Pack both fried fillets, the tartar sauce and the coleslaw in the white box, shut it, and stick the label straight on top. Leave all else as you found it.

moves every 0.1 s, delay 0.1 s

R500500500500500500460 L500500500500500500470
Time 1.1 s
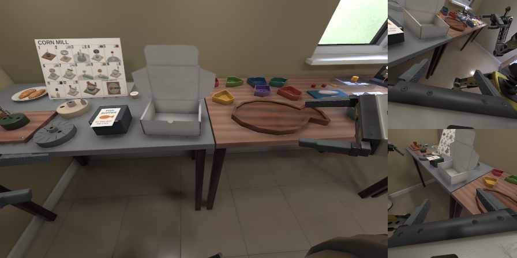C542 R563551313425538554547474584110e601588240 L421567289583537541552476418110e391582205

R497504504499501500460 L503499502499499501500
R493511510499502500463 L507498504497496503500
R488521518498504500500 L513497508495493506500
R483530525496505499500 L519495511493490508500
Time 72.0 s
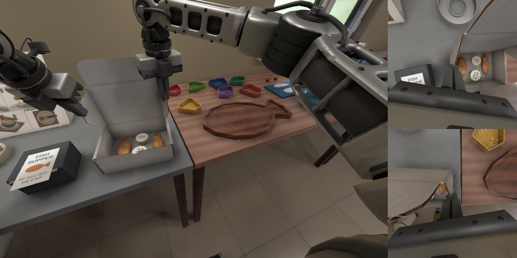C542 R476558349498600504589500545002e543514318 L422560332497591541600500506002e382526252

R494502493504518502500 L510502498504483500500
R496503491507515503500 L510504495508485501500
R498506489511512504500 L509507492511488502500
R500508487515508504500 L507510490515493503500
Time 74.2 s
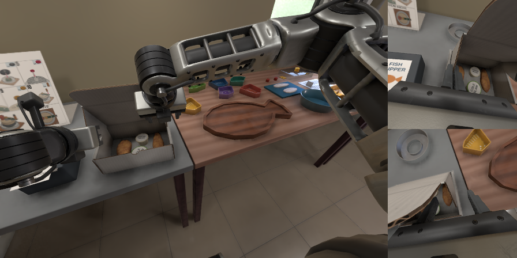C542 R477568337485584553597501526070e555511318 L428570322479557579597500526002e377537243

R501496498 L501501500
R502487493499500499500
R508479490499498498500
R517476490499495497500
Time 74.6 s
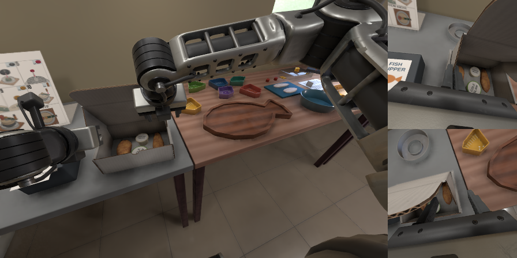C542 R478563334486584552596499527070e557509317 L428570322479557579597500526002e377537243

R527477495499491495500
R533481500499487493500
R530484505500484492500
R519484509500483492500
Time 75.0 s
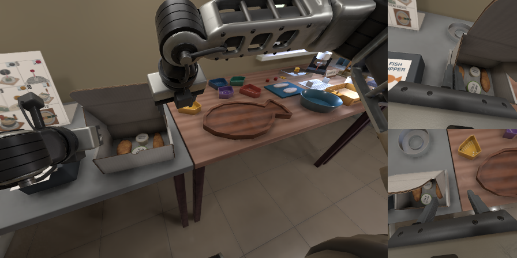C542 R490554334485586549589491544070e571506314 L428570322479557579597500526002e377537243

R508483513500484491500
R500482515500484491500
R497482516501484492500e497493498
R496482517501483492500e495492498
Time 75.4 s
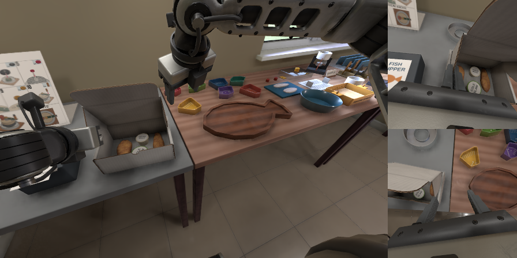C542 R492545341484588545572480566070e573504313 L428570322479557579597500525002e377537243

R495482517500483492500
R494482516500484492500
R492484513501484491500
R489487510501483491500
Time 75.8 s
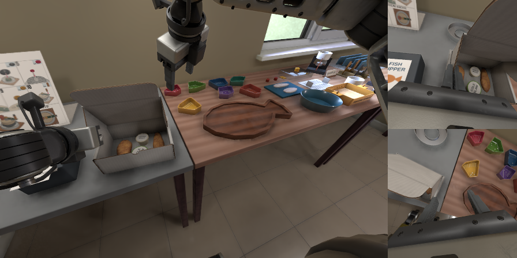C542 R489539346484590542554472580070e568501313 L428570322479557579597500525002e377537243

R486489507500483492500
R483491505500484492500
R480494502501484492500
R478496499501484492500
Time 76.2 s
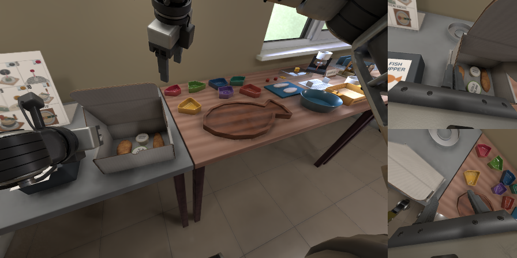C542 R482535348486591538529467590070e559500313 L428570322479557579597500525002e377537243

R476497497500484492500
R475497496500484492500
R475498496501483492500
R475498496501483492500
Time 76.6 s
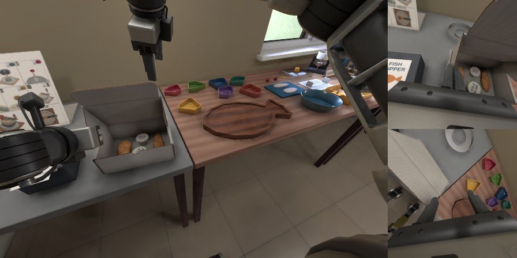C542 R470533347488593535499464593070e547498313 L428570322479557579597500525002e377537243

R473498495500484492500
R470499493500485493500
R468500490500489494500
R470502488501494497500
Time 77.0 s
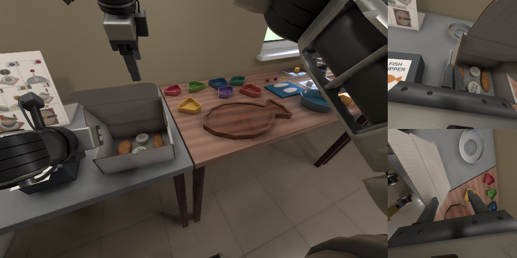C542 R459533344491594533479466592070e532498310 L428570322479557579597500525002e377537243

R472503488501497499500
R474503488
R479507486498500500500
R489513483496500499500
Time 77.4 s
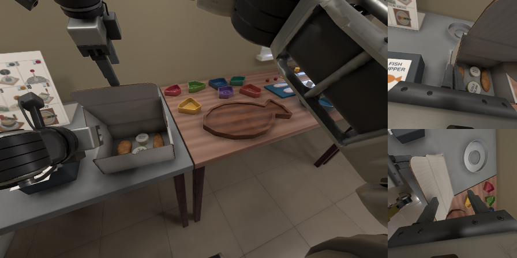C542 R448535338491594532476467591070e522499306 L428570322479557579597500525002e377537243

R497519483493500498500
R501525484490500498500
R501530488489500498500
R501532493490500498500
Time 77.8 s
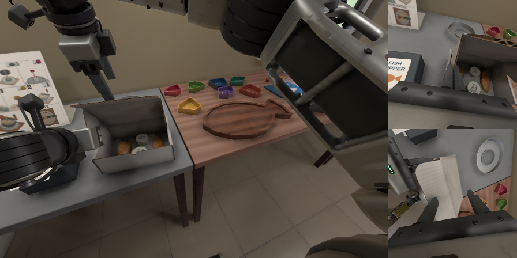C542 R448544332495598520475479595070e521504308 L428571322479557579597500525002e377537243

R500532497490500497500
R499532500489500497500
R499529503489501497500
R498525507490501498500
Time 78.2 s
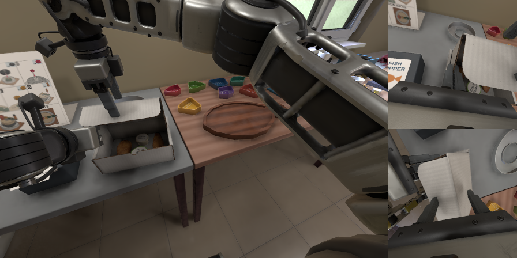C542 R448556331499600504474496597070e517511309 L428571322479557579597500525002e377537243

R498518508492500498500
R499512506495500499500
R499508504498500500500
hold
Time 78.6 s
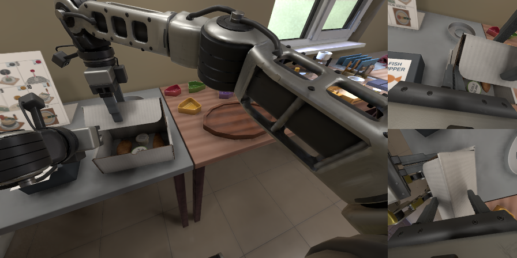C542 R448560333501600494474506596071e512516307 L428571323479558579597500525002e377537243

hold
hold
hold
R500501502501500500460 L500500500501500500524
R500501502501500500460
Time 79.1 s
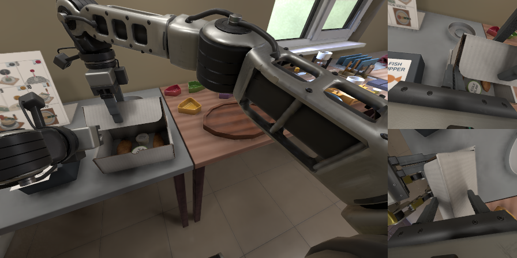C542 R447561333501600494474506596067e512516307 L428571323479558579597500526002e377537243

R500502501500500500490
R500503500500501500494
R500502501500501500485
hold
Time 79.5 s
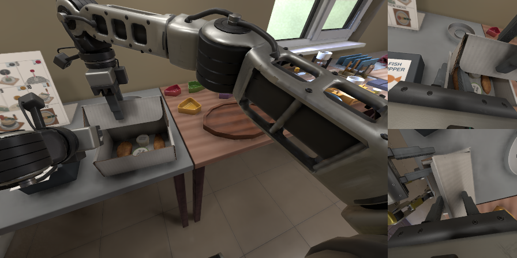C542 R447561333501600495474505597029e512516307 L428571323479557579597500525026e377537243

hold
hold
L500502497498500499500
L502506492494500499500
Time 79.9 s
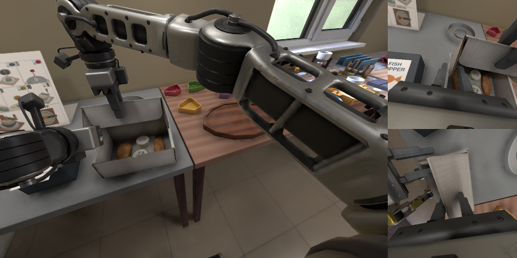C542 R447561333501600495474505597029e512516307 L428571322479558579597500525026e377537242

L504511485490500498500e501495501
L506516478486500496500e500496499
L496515475487502496500e494496483
L477508477491507498500e486493456
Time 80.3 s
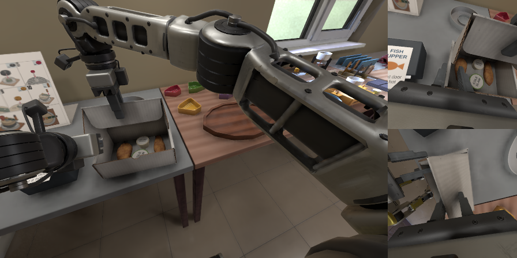C542 R447561333501600495475505597029e512516307 L427577312484573567597500523026e376536240

R500503500502500500500 L464500481496512500500
R500505500505500501500 L461493485499514502500
R500507500508500502500 L469489489501515505500
R501510499512500503500 L481486493503516508500
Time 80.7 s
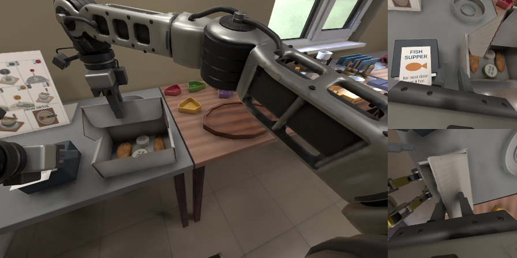C542 R447561333500600502474498597029e515515309 L414574307494573568600503505026e371532214

R501513498515500504500 L490485495504516510500
R501513497516500505500 L495485496504516510500
R502513496516500504500e516491505 L497487496504515510500
R502514495516500504500 L497490495504515511500
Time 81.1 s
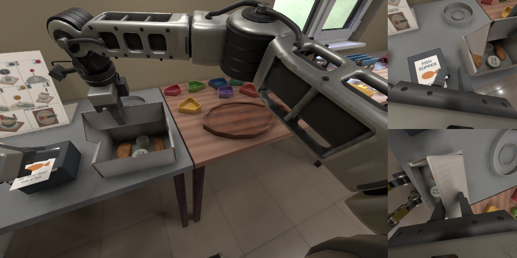C542 R448566332493597525475474593029e523512312 L411568305500568573597518483026e372531204

R502514494516500504500 L496494493504515511500
R502515494516500504500 L495498492504515510500
R502516495516500504500 L494503490504515510500
R502517496516500504500 L493506489505515510500
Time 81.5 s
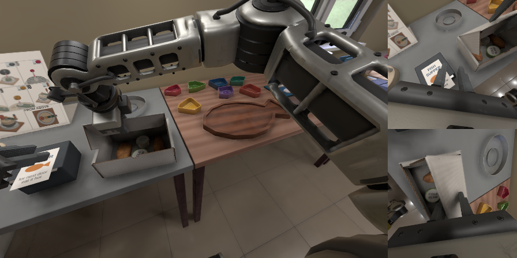C542 R448571329487587547478451584029e526509312 L409567301507564576587534464026e374532194

R502517496514500504500 L494508489505516510500
R501515497511500503500 L494509489504515511500
R501511499508500502500 L493509489504515511500
R501508500505500501500 L493509489504515510500
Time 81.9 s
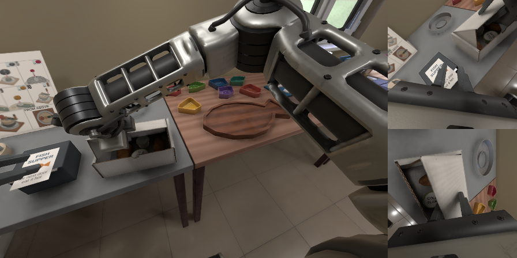C542 R449576328483577562480436574029e523509311 L406570296514561578570549449026e378531184

L495507491503512508500
L498503496
R500503501 L499501500500502502500
L500500501
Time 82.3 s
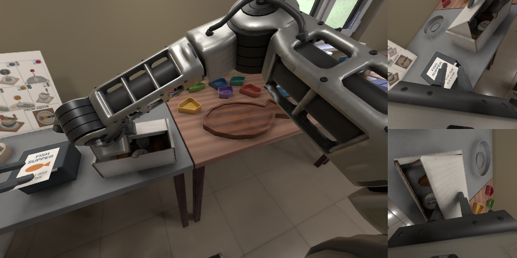C542 R449577327483575564481434573029e523510311 L405572294518560578560556443026e380530181

L500500500500500500500
hold
hold
R501504499497500499538 L498504496502506504508
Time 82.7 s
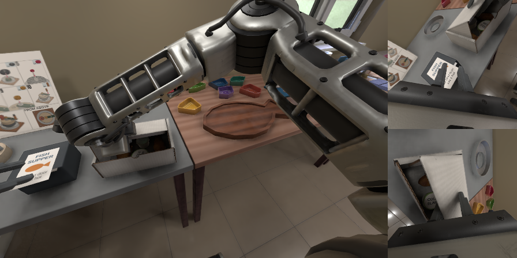C542 R449577327483575564481434573029e523510311 L405572293518560578560556443026e380530181

R502506496493500498500 L495508491503513508500
R502507493490501498500 L493510488504515510500
R503508489487501497500 L493509488504515510500
R503507490484500496500 L494507489504513509500
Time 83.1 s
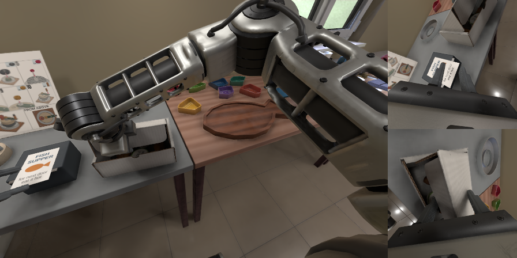C542 R450579324486584552479446582069e524511312 L402576288527558577538567436034e382529176

R502503493482500495500 L496505492503510507500
R501501496482500495500 L498504495502507505500
R501502496483500496500 L499503497501504503500e501504497
R501503497486500497500
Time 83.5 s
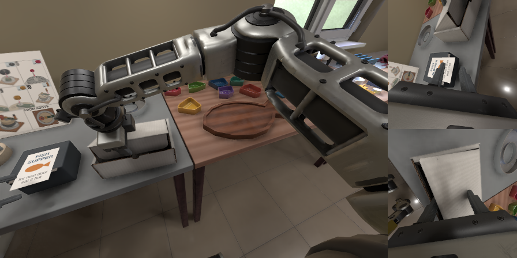C542 R450579323491594533476466591068e525514314 L402577286530558576528571435034e384531174

R501503498489500497500
R501502499493500498500
R500503499496500499500
hold
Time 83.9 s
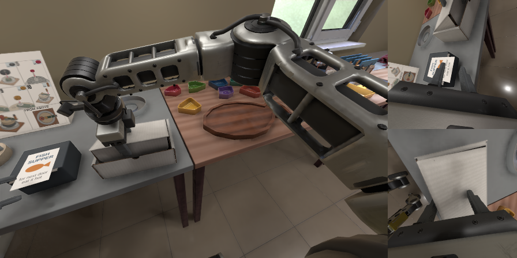C542 R450579322494597523476476594068e525516314 L401577286530558576528571435034e384531174

hold
R500502500
hold
R500500500500500500500
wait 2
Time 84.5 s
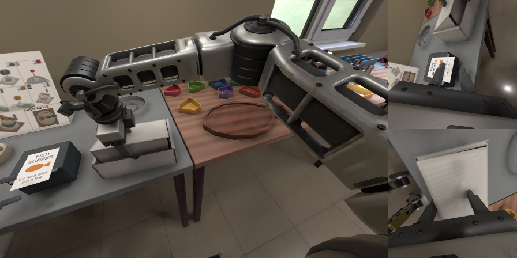C542 R450579322494597523476476594068e525516314 L402577286530558576528571435034e384531174

hold
R500502500496500499522
R500503499493500498500
R501503498489499497500
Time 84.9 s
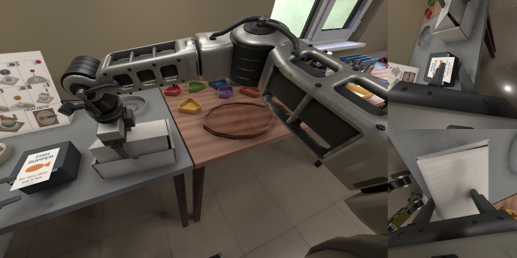C542 R450579322495598518476481595090e525517314 L402577286530558576528571435034e384531174

R501504497486499496500
R501505497485499496500
R501505498485500496500
R500505499486500496500
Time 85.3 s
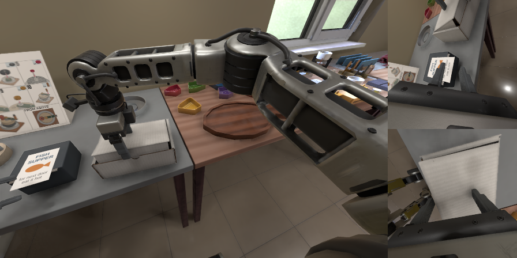C542 R451580321500600498474502597090e522522314 L401577286530558576528571435034e384531174

R500506499489500497500
R500505499493500498500
R500505500496500499500
hold
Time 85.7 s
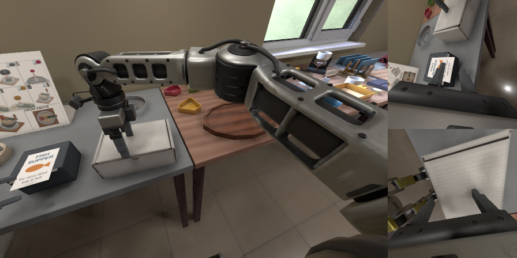C542 R451581321503599488475513596090e520524313 L401577286530558576528571435034e384531174

R500502500
R500493500
R502483501
R507474509500503504500
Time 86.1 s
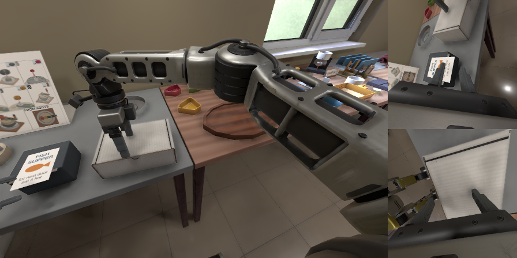C542 R451578321503599487475513596090e520523313 L402577286530558576528570435034e384531174

R514472517502506508500
R520479525503509512500
R522486529503511514500
R523489531503511514500
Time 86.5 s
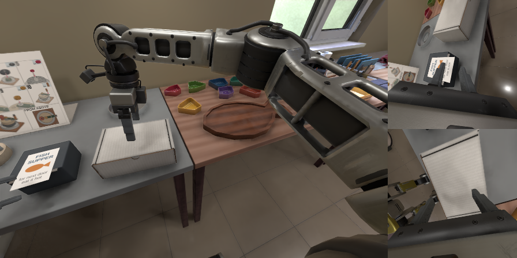C542 R460568332483598492487506599090e536519318 L402577286530558576528571435034e384531174

R523490530503511513500
R519492525503509511500
R514494519502507509500
R509496512502504506500
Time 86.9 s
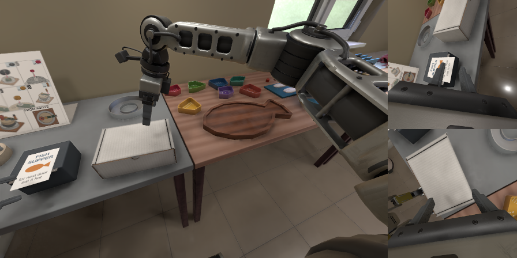C542 R467565341468595499498501600090e552520320 L401577286530558576528571435034e384531174

R505498506501502503500
R502499502
R500500501
hold
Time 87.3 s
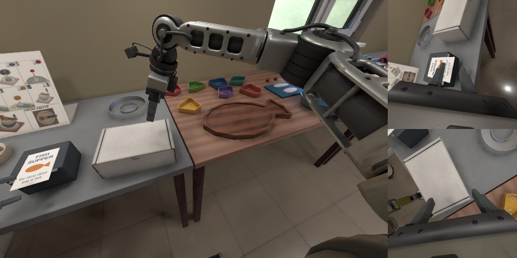C542 R468564343466594500500500600090e555521320 L402577286530558576528571435034e384531174

hold
hold
R500500500500500500460 L498506505
R500500500500500500460 L496512511
R500500500500500500460 L495516515
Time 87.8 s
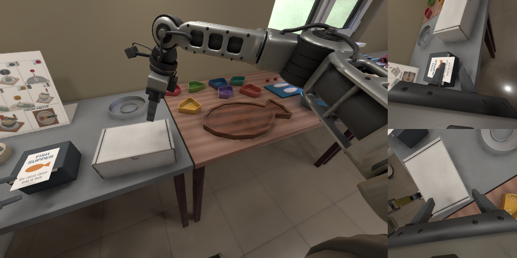C542 R468564343466594500500500600067e555521320 L401579288530558576528570435034e382531177

R500500500500500500460 L495516516
R500500500500500500460 L494512515
R500500500500500500486 L494507513
L495501510
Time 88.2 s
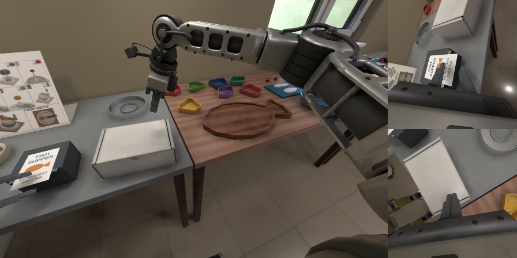C542 R468565343466594500500500600000e555521320 L399585294530558576528571435034e378532184

R500500500 L497496507
L499492504
L500490501
L500490500
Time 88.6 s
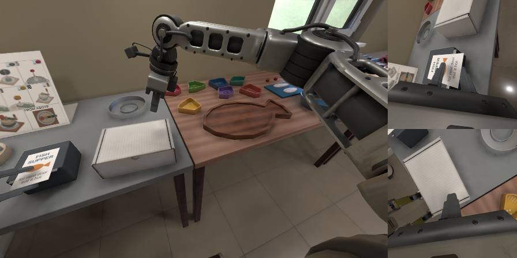C542 R468564343466594500500500600000e555521320 L398582297530558576528570435034e377532185

L500493499
hold
L500499500
hold
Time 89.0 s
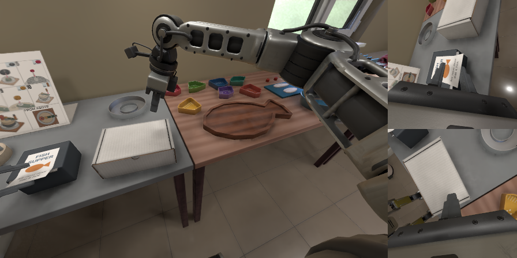C542 R468565343466594500500500600000e555521320 L398580296530558576528570435034e378532185

hold
L500500500500500501466
hold
hold
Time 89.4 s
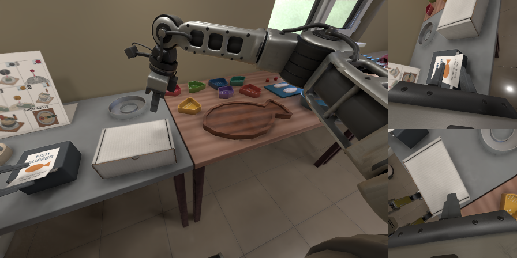C542 R468565343466594500500500600000e555521320 L398580297530558576527571435008e378532185

hold
hold
hold
hold
hold
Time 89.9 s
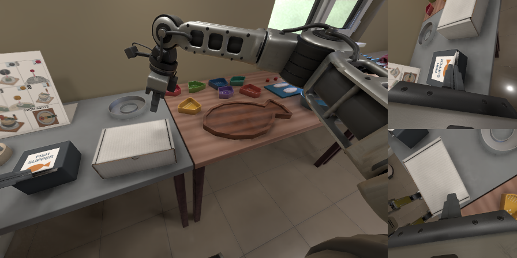C542 R468565343466594500500500600000e555521320 L398580297530558576528571435000e378532185

L499496501
L499488503
L498479505
L498473505
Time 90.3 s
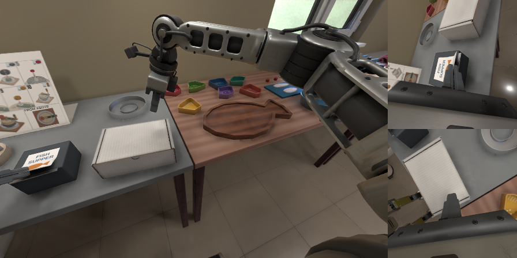C542 R468565343466594500500500600000e555521320 L397575297530558576528571435000e378532185

L501468505
L506466507500501500500
L517472513500502500500
L531484520500502499500
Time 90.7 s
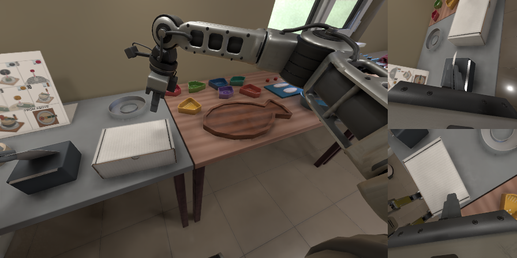C542 R468565343466594500500500600000e555521320 L402561302531558575527571434000e377531188

L542493525500503499500
L545496527501503500500
L545497527501503500500
Re500501500 L544497526500503500500e494497548
